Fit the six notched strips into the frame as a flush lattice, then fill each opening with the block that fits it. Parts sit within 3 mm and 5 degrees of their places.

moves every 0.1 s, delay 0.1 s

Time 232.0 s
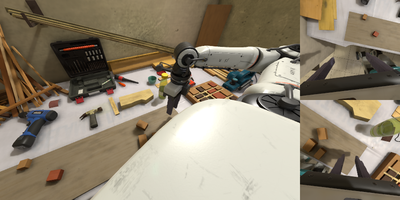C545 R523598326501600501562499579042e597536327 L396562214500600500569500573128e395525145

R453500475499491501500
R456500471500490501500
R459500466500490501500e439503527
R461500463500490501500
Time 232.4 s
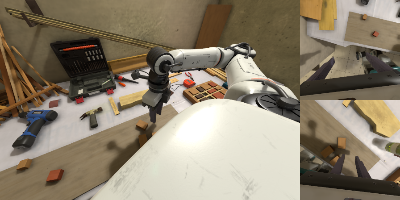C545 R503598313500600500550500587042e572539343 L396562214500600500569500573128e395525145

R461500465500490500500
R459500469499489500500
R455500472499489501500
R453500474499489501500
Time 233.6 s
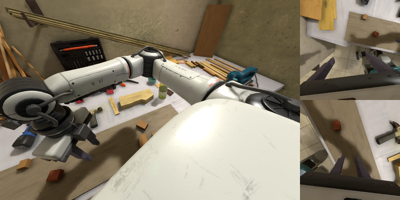C545 R443598278501600500504500600042e496540330 L396562214500600500569500573128e395525145

R453499477500489501500
R453500477500490501500
R456501479500491501500
R462502482499492502500
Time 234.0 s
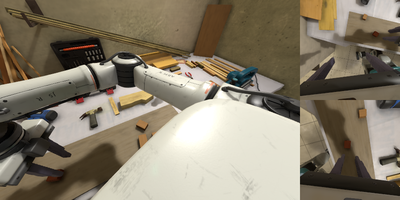C545 R423599268502600500489500599042e481538314 L396562214500600500569500573128e395525145

R475506489499494502500
R489510496
R497507500500499501500
hold
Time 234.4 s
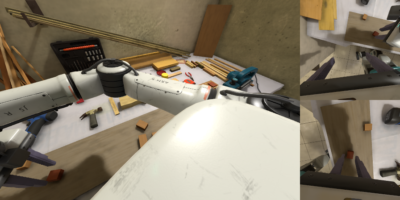C545 R417601265500600500484500599042e478539308 L396562214500600500569500573128e395525145

R499500501
hold
hold
hold
R500510499
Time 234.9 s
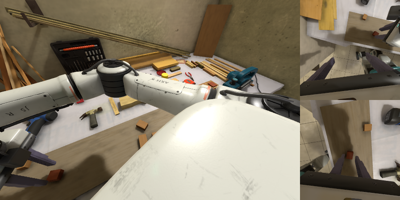C545 R417601265500600500484500599042e478539308 L396562214500600500569500573128e395525145

R500518499500499500500
R501518499
R501513500
R500507500
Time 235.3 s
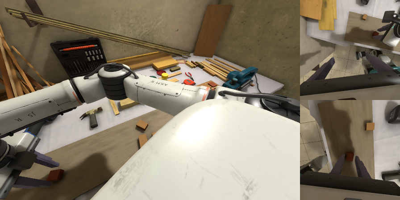C545 R417608264500600500483500599042e478543308 L396562214500600500569500573128e395525145

hold
hold
R500500500500500500460
R500500500500500500460
R500500500500500500460
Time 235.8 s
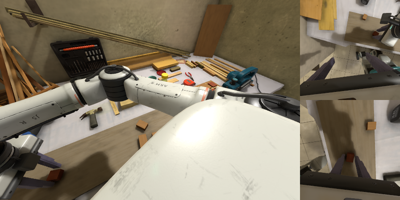C545 R417609265500600500483500599042e478543308 L396562214500600500569500573128e395525145

R500500500500500500464
hold
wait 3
R500491500
R502481501
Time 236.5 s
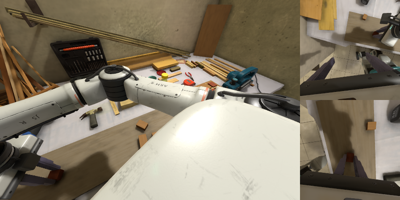C545 R417609265500600500483500599029e478542308 L396562214500600500569500573128e395525145

R511472507500502500500
R522469514500505500500
R533476521500507500500
R542487525500509499500
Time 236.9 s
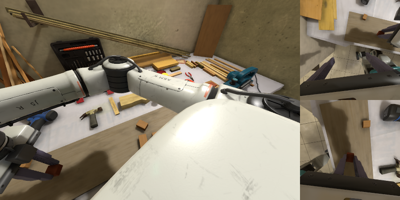C545 R423597269499600500488500599029e484537318 L396562214500600500569500573128e395525145

R546495526500510498500
R547498526500510498500
R547500526500509499500
R547501526500510499500
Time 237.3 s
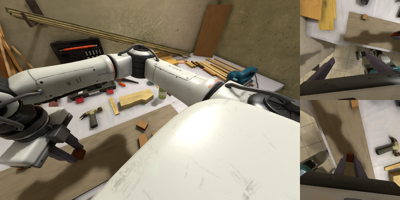C545 R443594280499600500502500600029e500537333 L396562214500600500569500573128e395525145

R548501526500510499500
R548501525500510499500
R548501524499510498500
R548501524499510498500
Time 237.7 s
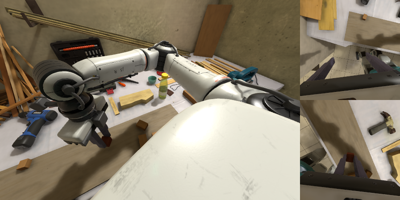C545 R464594291499600500517500599029e521538343 L396562214500600500569500573128e395525145

R548501524500510499500
R549500523500510499500
R549500523500510499500
R548501523500510499500
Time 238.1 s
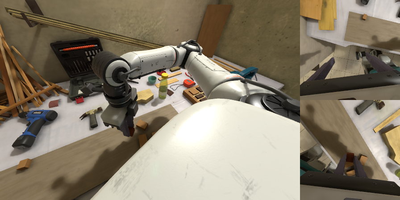C545 R485594301499600500532501595029e548539347 L396562214500600500569500573128e395525145

R544501528500510499500
R540500534500510499500
R540500535500509499500
R541500533500509499500
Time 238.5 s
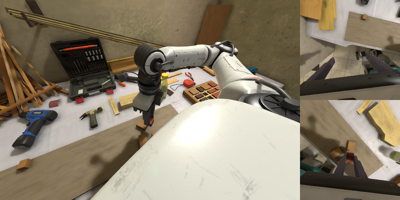C545 R504594314499600499546501589029e577538340 L396562214500600500569500573128e395525145

R544500530501509499500
R547500526501509499500
R549500521501509499500
R550500517501509500500e546493451
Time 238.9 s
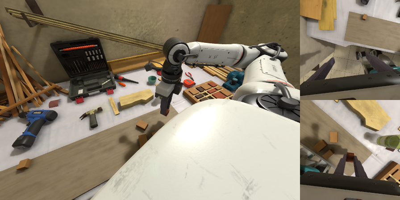C545 R524594326500600500557501582029e601535323 L396562214500600500569500573128e395525145

R552500511500509500500e541495446
R553500506500509499500e537496443
R553500501500509499500e529498442
R553500499500510499500
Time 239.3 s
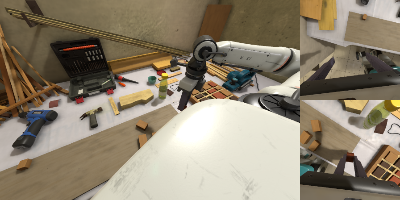C545 R546595330499600500568501574029e617533298 L396562214500600500569500573128e395525145

R552500505500510499500
R551500513500510499500
R551500516500510499500e505500469
R551500516501510499500e503503474
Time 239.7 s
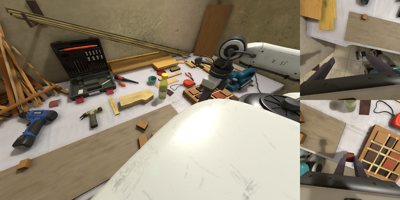C545 R569595334499600499578501562029e622533278 L396562214500600500569500573128e395525145

R551500516501510499500e502501479
R550500515500510499500e501500486
R547502513500509499500e500499491
R540506511501507499500e500502494
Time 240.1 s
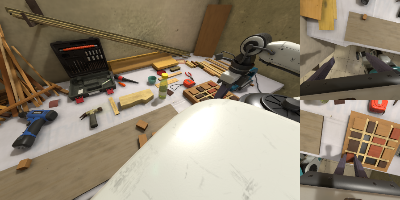C545 R591595340499600500587501550029e623533271 L396562214500600500569500573128e395525145

R524510507501504499500
R509512503
R501508501
R499503500500500500500
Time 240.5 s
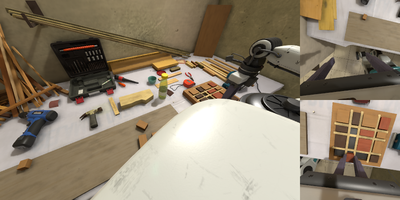C545 R600599342500600500589500545029e623534270 L396562214500600500569500573128e395525145

hold
hold
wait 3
R499503500
R499507501500501500500
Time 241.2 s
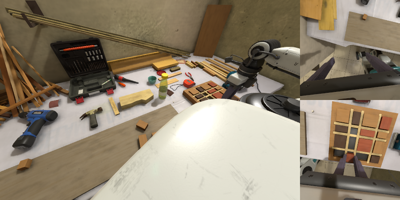C545 R600600342500600500589500545029e623535270 L396562214500600500569500573128e395525145

R500508501
R500507500
R500507500
R500507500
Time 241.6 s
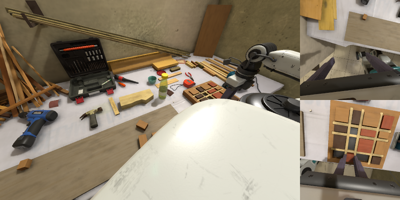C545 R600603342500600500589500545029e623535271 L396562214500600500569500573128e395525145

R500507500
R500506500
hold
R500501500
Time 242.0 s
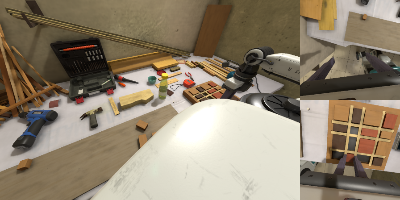C545 R600606342500600500589500545029e623535271 L396562214500600500569500573128e395525145

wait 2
R500501500500500500510
R500501500501500500509
hold
R500501500500500500500
hold
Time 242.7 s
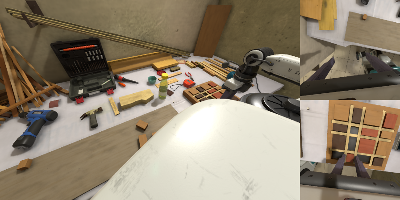C545 R600606342500600501589500545038e623535270 L396562214500600500569500573128e395525145

hold
R500495500
R500486500
R500485500e500499500
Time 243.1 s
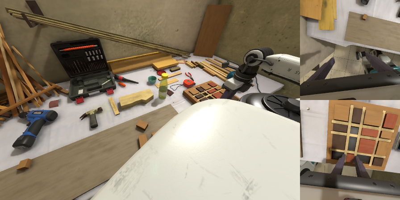C545 R600604342500600501589500545038e623534270 L396562214500600500569500573128e395525145

hold
R500499500
hold
hold
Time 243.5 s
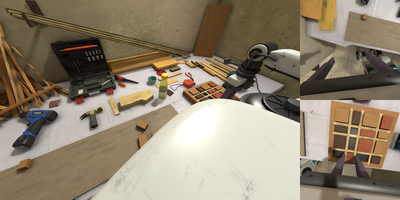C545 R600601342500600501589500545038e623535270 L396562214500600500569500573128e395525145

R494496498500499500500
R486492496500498500500
R472493493500495500500
R460496490500493500509e499500510
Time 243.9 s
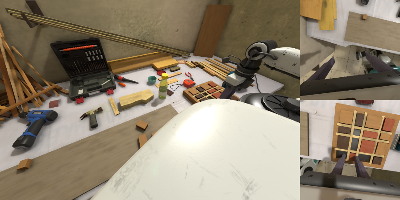C545 R593599341500600501588500548038e623534271 L396562214500600500569500573128e395525145

R453498488500493500500e499502514
R451499487500492500500e498500519
R450500487499492500500e498499525
R450500487499492501500e496501530
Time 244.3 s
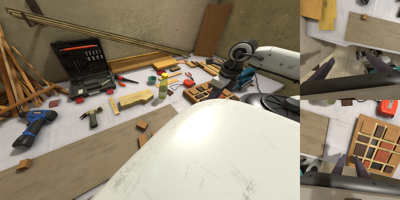C545 R572598335501600501581499558047e622533279 L396562214500600500569500573128e395525145

R450500488500492501500e493501535
R450501488500492501500e489501541
R449500492499492501500e483502550
R449500497499492501500
